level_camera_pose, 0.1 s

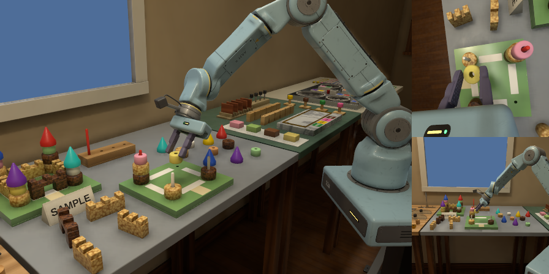R -83 313 807, -39 77 -51, -80 -1 59, 32. Camera 439, 0 33 95, 100 -1 0
R479578452461577449420499559032

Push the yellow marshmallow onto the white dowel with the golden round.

R480579450462577449419499558031
